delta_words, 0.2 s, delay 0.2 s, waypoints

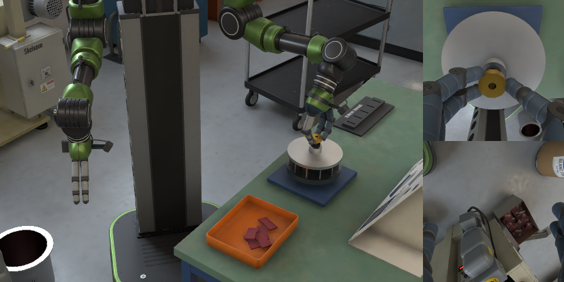R -343 1011 1299, 1 96 -27, 11 -27 -96, 126, tips 0 -75 146, 12 74 147, -12 74 147. L 287 935 1425, 1 100 0, -71 1 -70, 22, tips 0 20 145, 12 -19 146, -12 -19 146. Base. Camera 1084, 0 55 83, 100 0 0

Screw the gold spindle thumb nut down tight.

R away 1 tipaway 0i500500500m500500500 L right 1 up 1 cw 17 tipleft 1 open 1t500501500i500498500m500498500 B500500500
